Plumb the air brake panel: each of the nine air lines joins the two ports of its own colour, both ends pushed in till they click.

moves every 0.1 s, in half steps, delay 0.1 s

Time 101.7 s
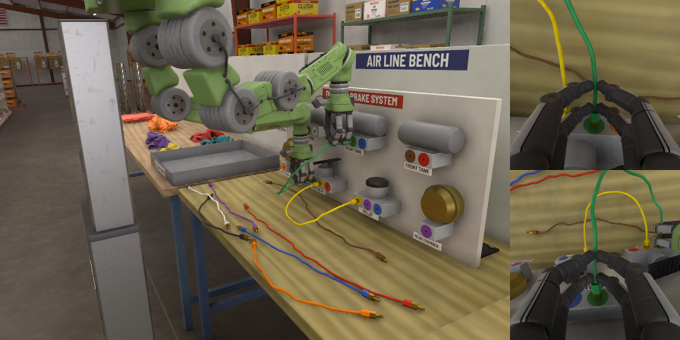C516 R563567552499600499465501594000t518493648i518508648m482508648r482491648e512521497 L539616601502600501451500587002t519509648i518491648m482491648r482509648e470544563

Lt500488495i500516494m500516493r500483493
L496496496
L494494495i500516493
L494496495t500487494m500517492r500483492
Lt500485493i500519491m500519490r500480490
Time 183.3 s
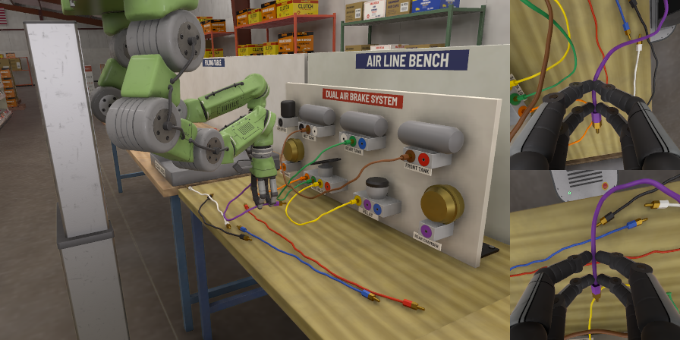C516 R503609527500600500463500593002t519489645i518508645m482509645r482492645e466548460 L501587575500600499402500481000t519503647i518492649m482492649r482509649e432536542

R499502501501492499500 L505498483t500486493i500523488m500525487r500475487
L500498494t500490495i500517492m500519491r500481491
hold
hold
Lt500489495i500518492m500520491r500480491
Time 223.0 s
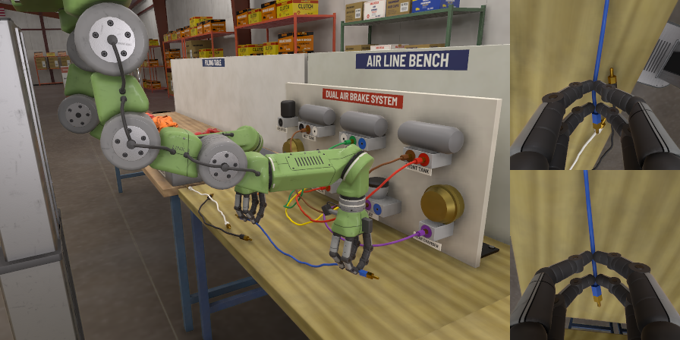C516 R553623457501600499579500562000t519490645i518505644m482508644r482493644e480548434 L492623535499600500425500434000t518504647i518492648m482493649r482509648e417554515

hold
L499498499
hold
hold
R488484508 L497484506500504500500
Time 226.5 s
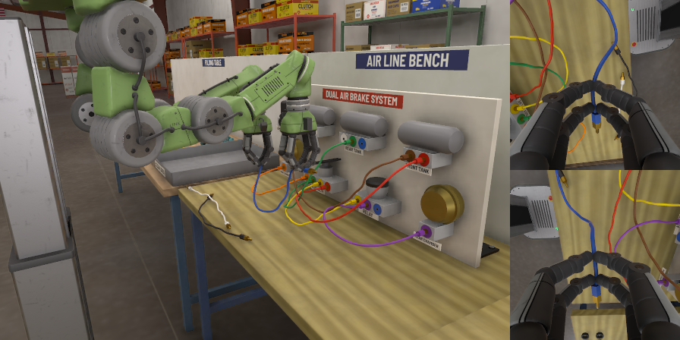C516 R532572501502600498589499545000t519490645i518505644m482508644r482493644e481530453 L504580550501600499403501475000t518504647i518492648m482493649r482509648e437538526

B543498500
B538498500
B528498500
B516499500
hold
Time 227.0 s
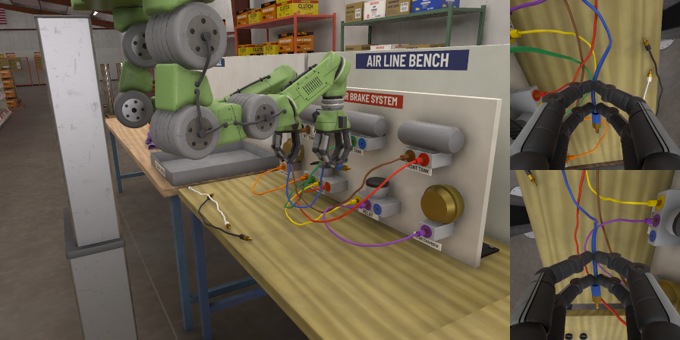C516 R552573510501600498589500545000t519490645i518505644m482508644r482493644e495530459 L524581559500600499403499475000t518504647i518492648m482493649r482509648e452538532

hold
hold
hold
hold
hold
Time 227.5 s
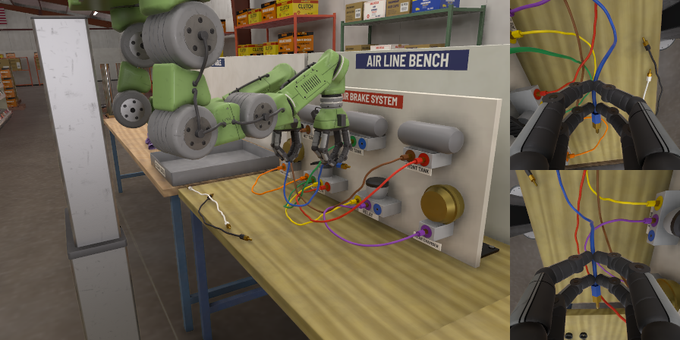C516 R550572509501600498589500545000t519490645i518505644m482508644r482493644e496530460 L522580558500600499403500475000t518504647i518492648m482493649r482509648e453538533

hold
hold
hold
hold
hold
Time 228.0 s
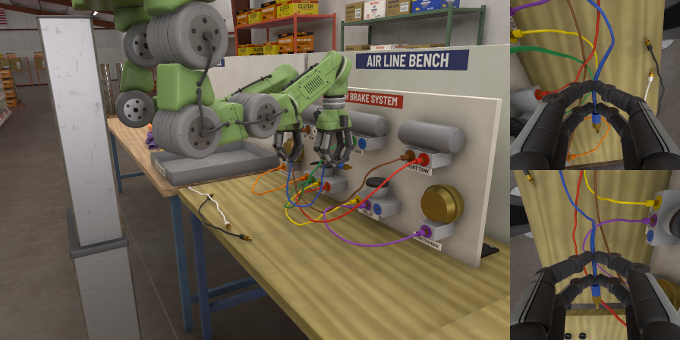C516 R552573510501600498589500545000t519490645i518505644m482508644r482493644e497530460 L524581559500600499403500475000t518504647i518492648m482493649r482509648e453538533

hold
hold
hold
hold
hold
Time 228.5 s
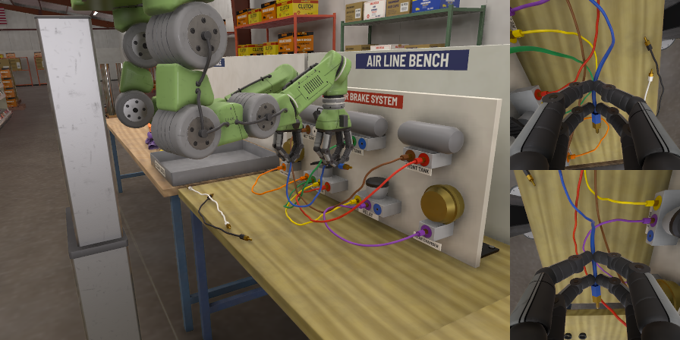C516 R552573510501600498589500545000t519490645i518505644m482508644r482493644e497530460 L524581559500600499403500475000t518504647i518492648m482493649r482509648e454538533

hold
R502498504500492500500 L503494497500508500500
R510500512500480500500 L510490495500520500500
R519500523500464500500 L520482493500536500500
R527500533500452500500 L525476490500548500500
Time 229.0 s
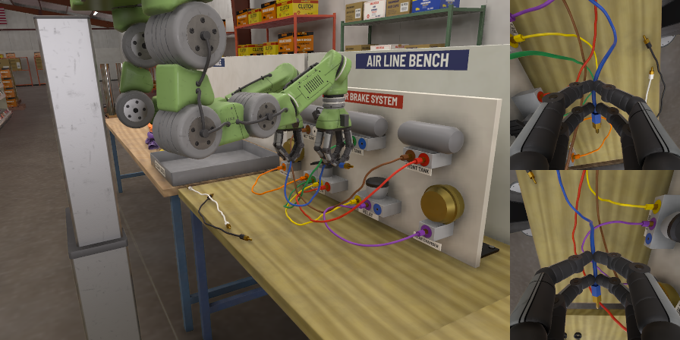C516 R553573511501600498586500551000t519490645i518505644m482508644r482493644e498530461 L524580558500600499402500482000t518504647i518492648m482493649r482509648e455538533

R528504534501446499500 L527472492499554499500e527476503
R528506531503444500500 L527472495499554499500e526472505
R524510527503442500500e519504515 L524474495500552500500e530476506
R522514523500442500500 L524474495500550500500e530476506
R519520520500444500500e516500515 L524476498499548499500e529476507
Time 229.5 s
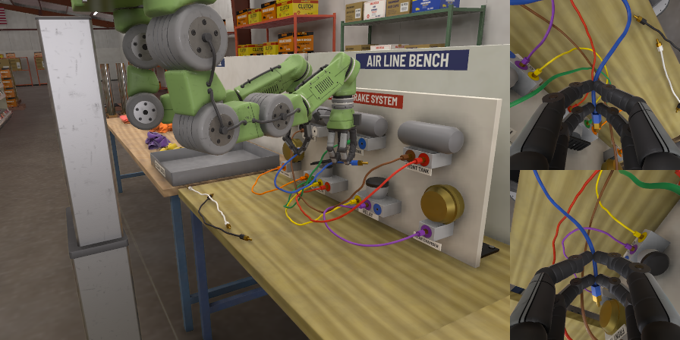C516 R561575520501600499551500586000t519490645i518505644m482508644r482493644e505531469 L532574557499600498404500530000t518504647i518492648m482493649r482509648e462532534

R519528518501444501500 L524478500499546499500e529474507
R518536513501444501500e513506509 L524478503500544500500e530470509
R516540509503444500500 L526476505500544500500e530468509
R517548505503444500500e509514502 L527474506500546500500e534464510
R516560501500444500500e507510501 L529474504499546501500e539466511
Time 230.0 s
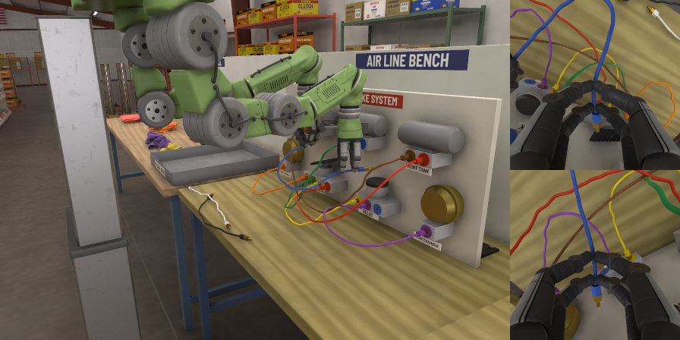C516 R566583525500600500501500600000t519490645i518505644m482508644r482493644e510533472 L539567558498600498426500567000t518504647i518493648m482493649r482509648e469524536

R517576494499452501500 L536464503499548501500
R516596485499464504500 L537462501499546501500
R510602480500480503500 L527472500499532501500
R503596479501496501500 L513486498500516500500
R496570483500502500500 L500494494500508500500
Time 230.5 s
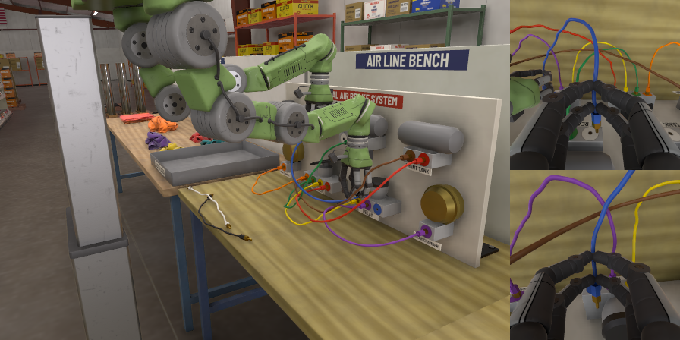C516 R571606523497600499464500593000t519490645i518505644m482508644r482493644e514538473 L548560559495600497458500591000t518504647i518493648m482493649r482509648e479515538

R494540489500504500500
R494516495
hold
hold
hold
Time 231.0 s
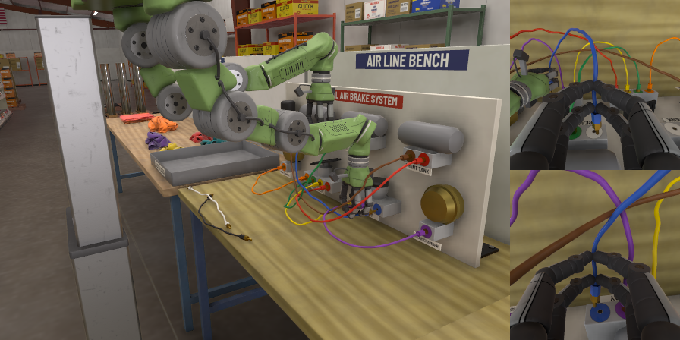C516 R570617521496600499466499594000t519491645i518505644m482508644r482493644e514542472 L549559558495600498462500592000t518504647i518493648m482493649r482509648e479515538

hold
hold
R497498497 L497498497
hold
hold
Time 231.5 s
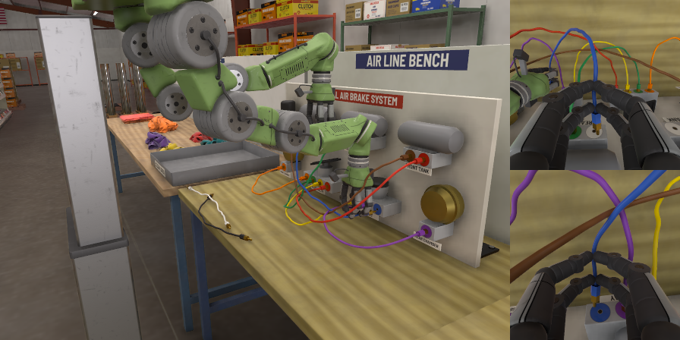C516 R570617521496600499466499594000t519491645i518505644m482508644r482493644e514542472 L549559558495600498462500592000t518504647i518492648m482493649r482509648e480515538

hold
hold
L497498497
hold
hold
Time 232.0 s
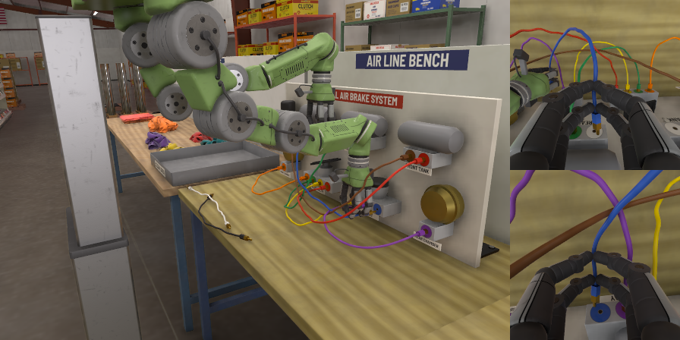C516 R571617521496600499466499594000t519491645i518505644m482508644r482493644e514542472 L549559558495600498461500592000t518504647i518493648m482493649r482509648e480515538

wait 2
R503500497500486497500 L499498499
R507502495500474494500
R507500495503474494500
R507500498501480496500
R508498500500488497500
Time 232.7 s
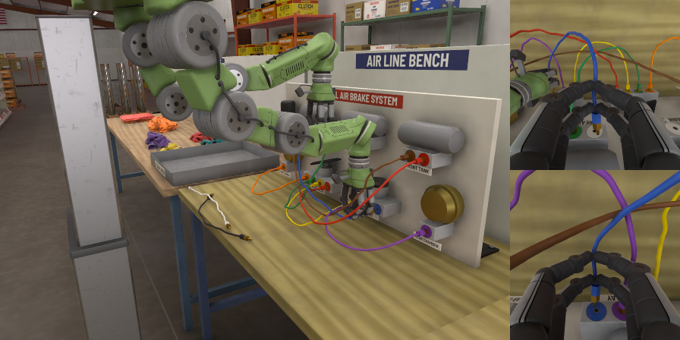C516 R572617520500600500452500588000t519491645i518505644m482508644r482493644e514543471 L549559558495600498461500592000t518504647i518492648m482493649r482509648e480515538

R506498500501496499500
R506498503
R506500503
R507496504
R506492503
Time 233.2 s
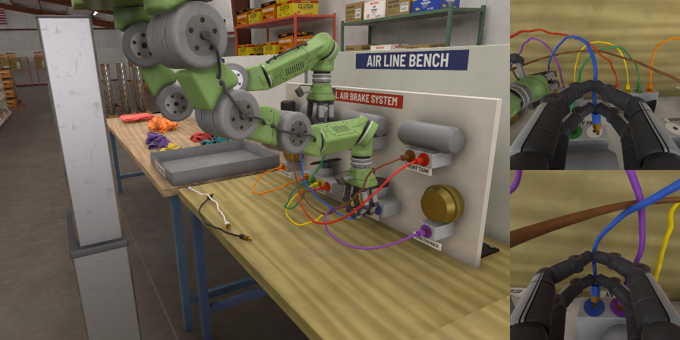C516 R575617521500600500449500586000t519491645i518505644m482508644r482493644e516542473 L549559558495600498461500592000t518504647i518492648m482493649r482509648e480515538

R504492501
hold
hold
hold
R510496504
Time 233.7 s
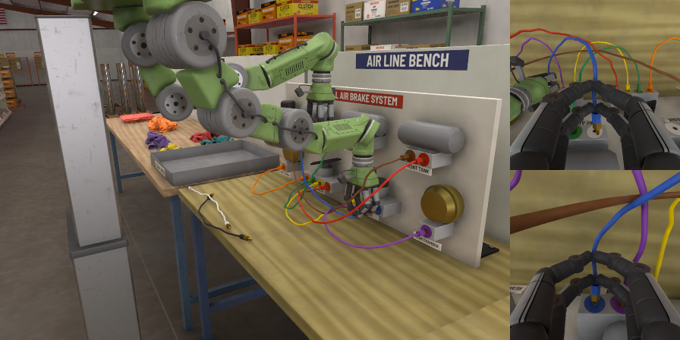C516 R575617522500600500449500586000t519491645i518505644m482508644r482493644e516541473 L549559558495600498461500592000t518504647i518492648m482493649r482509648e480515538

R517496508
R522496512
R525494514
R526490516
R529490516
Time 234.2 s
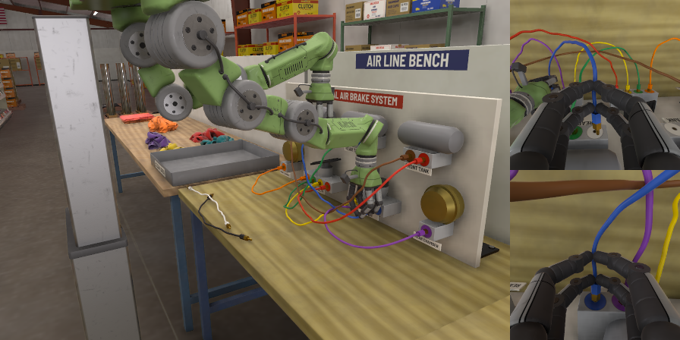C516 R578617523499600499449500586000t519491645i518505644m482508644r482493644e521536477 L548559558496600498462500592000t518504647i518492648m482493649r482509648e480515538

hold
R522492512
hold
R520490510
R509492505
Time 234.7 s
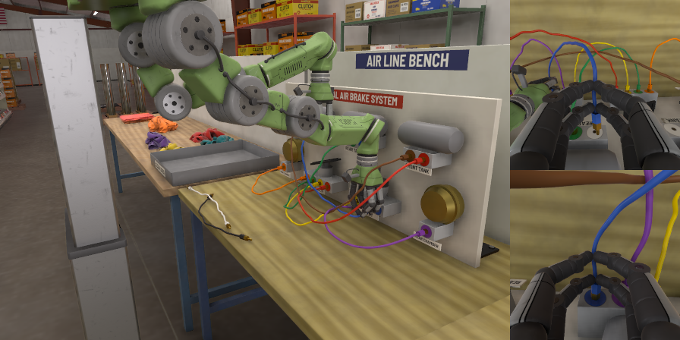C516 R579617523499600499448501586000t519491645i518505644m482508644r482493644e522535477 L548559558496600498461500592000t518504647i518492648m482493649r482509648e480515538

R496494499
R491496498
R491498498
R493496496
R494496497m500481490
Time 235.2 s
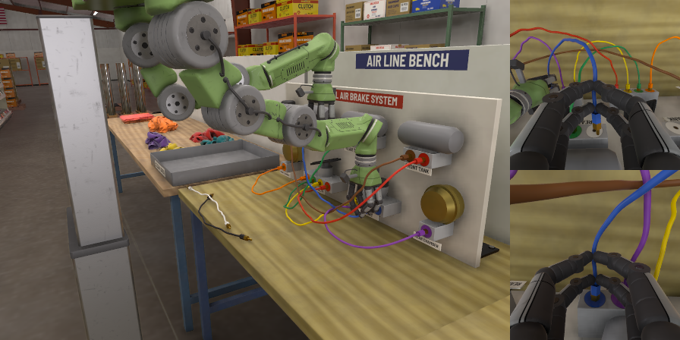C516 R577616523500600500449500586000t519491645i518505644m482508644r482493644e518539474 L549559559495600498461500592000t518504647i518492648m482493649r482509648e480515538

hold
hold
hold
hold
R499498499t500512495i500485492m500483492r500517492
R500498500t500504498i500495497m500493497r500507497
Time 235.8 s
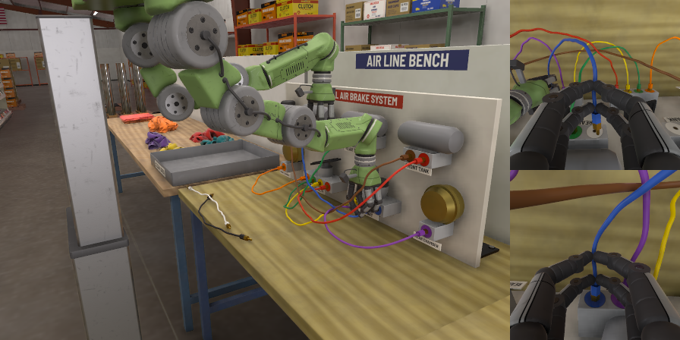C516 R577616523500600500449500586000t519491645i518505644m482508644r482493644e518539474 L549559558495600498461500592000t518504647i518492648m482493649r482509648e480515538

Rt500496500i500507501m500505501r500495501
R499494499t500492501i500511502m500509502r500491502
R496482499t500491502i500513503m500511503r500490503
R491464498t500495502i500511503m500508502r500493502
R486434503i500505501m500503501 L498498496
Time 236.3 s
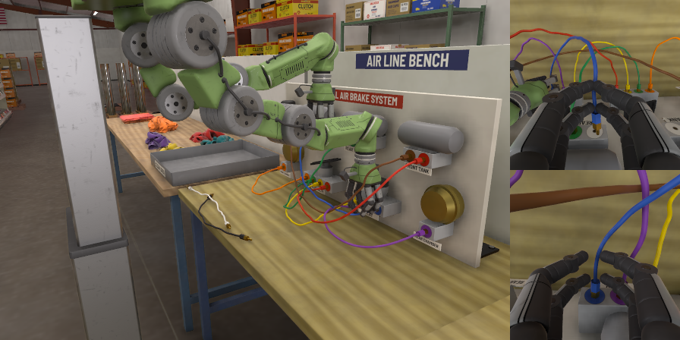C516 R577614523500600500449500586017t519483646i518516646m482516647r482484647e518539474 L549559558495600498461500592000t518504647i518492648m482493649r482509648e480515538

R479410511t500501500i500499500r500499500 L502494491
R466404520499498501500m500499500 L509490484
R451410521499496501500r500501500 L517488475
R443420494501498499500 L523488466
R442430460503498497500 L526486456
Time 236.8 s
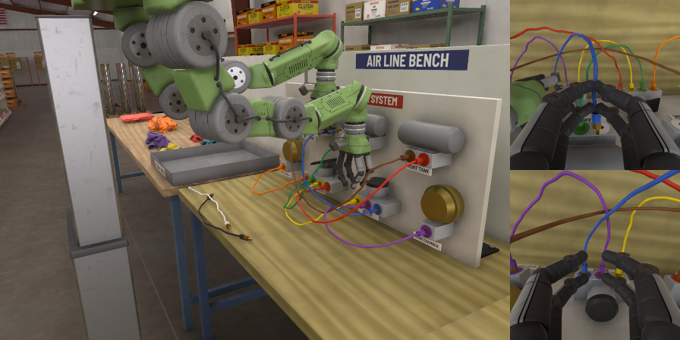C516 R567589526502600501448500585018t519483647i518517647m482517647r482483647e510534472 L553557554495600497462500592000t518504647i518492648m482493649r482509648e483512536

R445438433501498499500 L524492441
R451442423500498500500 L521504430
R461454430 L523528434
R472466447 L526544451
R485482472 L522544476
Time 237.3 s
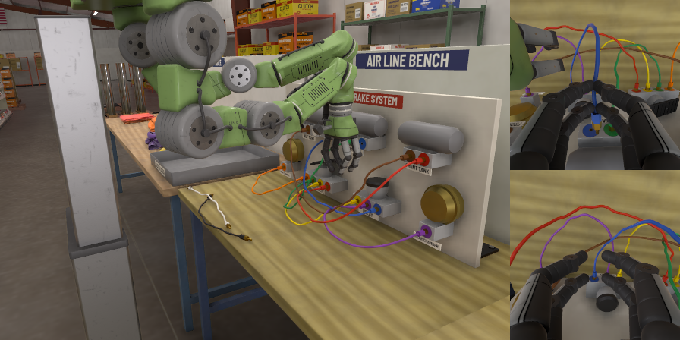C516 R556576508504600503446500584017t519483647i518517647m482517647r482483647e498534459 L560562538495600498461500592000t519504647i518493648m482493649r482509648e488513530

R494494492 L514532497
L504516504
R497500500
hold
hold
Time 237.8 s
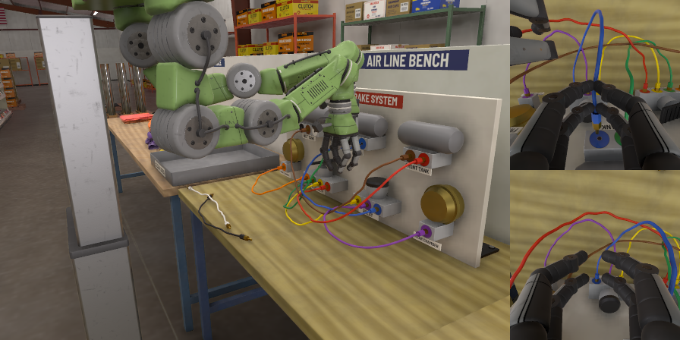C516 R556575508503600502446500584017t519483647i518517647m482517647r482483647e497534458 L563566538495600497462500592000t519504647i518493648m482493649r482509648e490515530

hold
hold
hold
L502498507
L505498510
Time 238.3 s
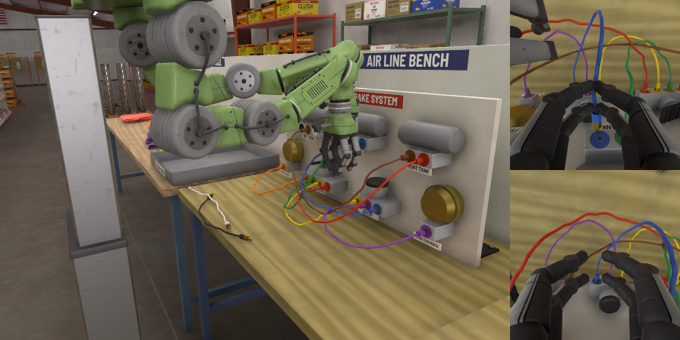C516 R556575507503600502446500584017t519483647i518517647m482517647r482483647e497534458 L563566537495600498462500592000t519504647i518493648m482493649r482509648e490515530

R496498499 L505498510
L506498505
L507498504
L507498504
L506498505
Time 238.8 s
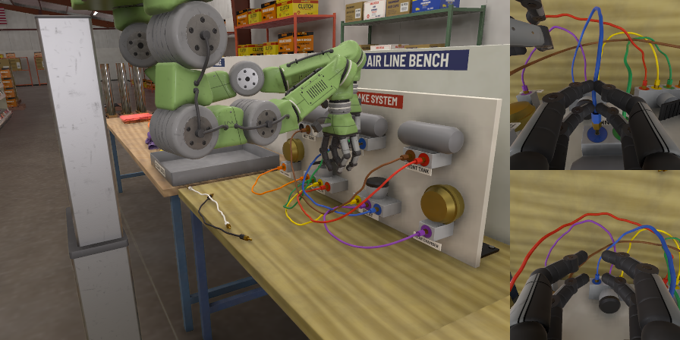C516 R556575507503600502446500584017t519483647i518517647m482517647r482483647e497534458 L565566540495600497462500592000t519504647i518493648m482493649r482509648e492514531

L506498505
L503498503
L501498501501500499500
L500498500
hold
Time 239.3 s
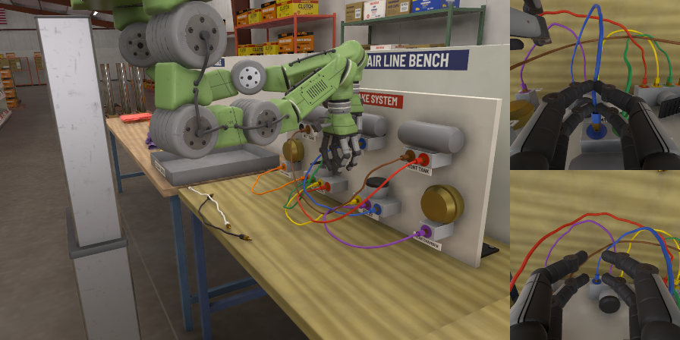C516 R556575507503600502446500584017t519483647i518517647m482517647r482483647e497534458 L567566541495600498462500592000t519504647i518493648m482492649r482509648e494513531

hold
L506496503
L515496508
L520498510
L523498513
L522500512
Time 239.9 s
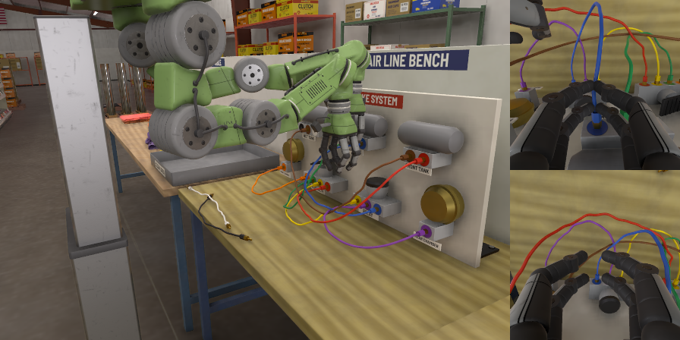C516 R555575507503600502446500584017t519483647i518517647m482517647r482483647e497534458 L569566541494600498462500592000t519504647i518493648m482493649r482509648e497511532

L523498513
L525498514
L523496513
L523494513
L522494512
